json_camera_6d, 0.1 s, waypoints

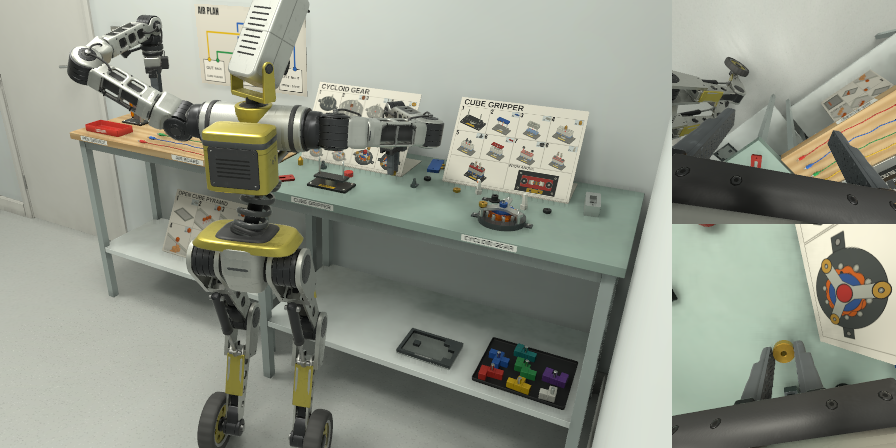R 197 -188 2098, 0 90 43, 55 -37 75, 24. L -577 -425 1960, 0 90 43, -18 -42 89, 110. Base. Camera 778, 0 -90 -43
{"right": {"position": [0.197, -0.188, 2.098], "rotation": [-0.837, -0.235, 0.493, 0.547, -0.365, 0.754], "gripper": 0.024}, "left": {"position": [-0.577, -0.425, 1.960], "rotation": [-0.983, 0.080, -0.166, -0.185, -0.425, 0.886], "gripper": 0.110}, "base": [0.000, 0.000, 0.000]}

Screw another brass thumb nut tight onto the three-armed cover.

{"right": {"position": [0.255, -0.227, 2.027], "rotation": [-0.888, -0.194, 0.417, 0.460, -0.383, 0.801], "gripper": 0.000}, "left": {"position": [-0.577, -0.425, 1.960], "rotation": [-0.983, 0.082, -0.166, -0.185, -0.426, 0.886], "gripper": 0.110}, "base": [0.000, 0.000, 0.000]}
